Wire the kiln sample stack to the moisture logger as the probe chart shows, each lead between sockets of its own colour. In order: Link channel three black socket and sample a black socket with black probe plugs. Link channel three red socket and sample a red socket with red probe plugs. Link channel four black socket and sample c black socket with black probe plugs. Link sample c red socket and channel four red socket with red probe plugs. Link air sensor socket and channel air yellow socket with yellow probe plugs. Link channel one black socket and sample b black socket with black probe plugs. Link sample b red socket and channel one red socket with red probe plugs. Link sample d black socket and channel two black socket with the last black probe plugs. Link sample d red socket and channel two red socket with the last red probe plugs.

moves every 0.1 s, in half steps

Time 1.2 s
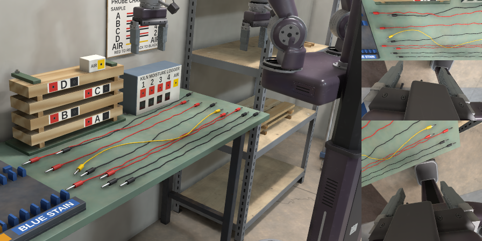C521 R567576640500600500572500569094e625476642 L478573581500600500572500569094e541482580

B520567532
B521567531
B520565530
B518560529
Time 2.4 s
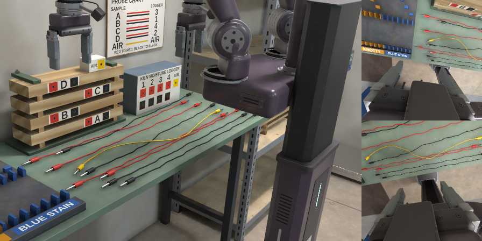C521 R513576601500600500559500581094e567476611 L435573527500600500559500581094e496482535

B500500500
R502502500 L502502500
R498510498e496512499 L499512496e496514497
R498522498e500524500 L498524498e500524500
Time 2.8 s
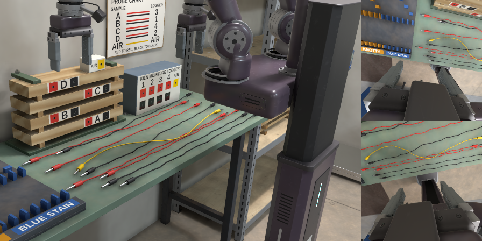C521 R513578601500600500559500581094e566477611 L435575527500600500559500581094e495483535

R502532500e502536500 L502530500e502534500
R506540501e500542500 L505538503e500540500
R506550501e494544499 L505548503e496546499
R504552501e492546498 L504552501e494548499
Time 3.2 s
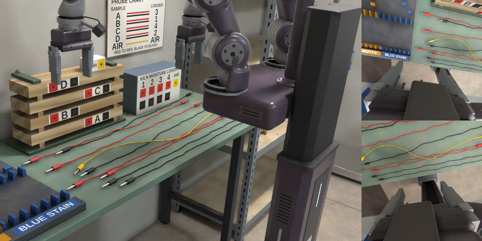C521 R513588601500600500559500581094e566485611 L435584528500600500559500581094e495491535

R500546500e496546499 L500546498e496546499
R502542500e500544500 L502540500e500544500
R504542501e500544500 L504540501e500542500
R504540501e500542500 L504538501e500542500
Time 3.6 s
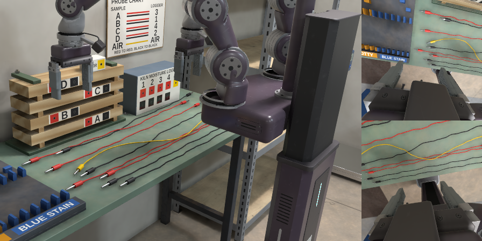C521 R513597601500600500559500581094e565494611 L435594528500600500559500581094e495501535

R502538500e500542500 L502538500e500542500
R504542501e500544500 L502540500e500544500
R502542500e500544500 L504542501e500544500
R502542500e500544500 L504540501e500544500
